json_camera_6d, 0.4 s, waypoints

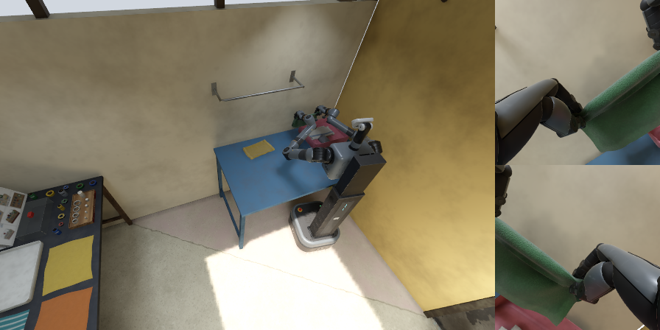R 666 -504 2102, -25 23 94, -36 -92 13, 4, tips 16 33 123, 24 52 126, 6 55 126, -13 48 122. L 476 -445 2042, -21 21 95, 28 95 -14, 4, tips 16 -35 124, 24 -55 126, 6 -56 127, -13 -48 121. Base. Camera 1469, 5 -66 -75
{"right": {"position": [0.666, -0.504, 2.102], "rotation": [-0.897, 0.310, -0.316, -0.363, -0.923, 0.126], "gripper": 0.004, "thumb": [0.016, 0.033, 0.123], "index": [0.024, 0.052, 0.126], "middle": [0.006, 0.055, 0.126], "ring": [-0.013, 0.048, 0.122]}, "left": {"position": [0.476, -0.445, 2.042], "rotation": [0.936, -0.239, 0.260, 0.282, 0.948, -0.145], "gripper": 0.004, "thumb": [0.016, -0.035, 0.124], "index": [0.024, -0.055, 0.126], "middle": [0.006, -0.056, 0.127], "ring": [-0.013, -0.048, 0.121]}, "base": [0.000, 0.000, 0.000]}

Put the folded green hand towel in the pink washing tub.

{"right": {"position": [0.805, -0.553, 2.168], "rotation": [-0.914, 0.280, -0.293, -0.308, -0.950, 0.052], "gripper": 0.000, "thumb": [0.022, 0.073, 0.102], "index": [0.022, 0.025, 0.111], "middle": [0.006, 0.040, 0.118], "ring": [-0.013, 0.048, 0.121]}, "left": {"position": [0.610, -0.498, 2.114], "rotation": [0.949, -0.214, 0.232, 0.235, 0.969, -0.070], "gripper": 0.000, "thumb": [0.023, -0.076, 0.102], "index": [0.022, -0.025, 0.111], "middle": [0.006, -0.040, 0.118], "ring": [-0.013, -0.048, 0.121]}, "base": [0.000, 0.000, 0.000]}
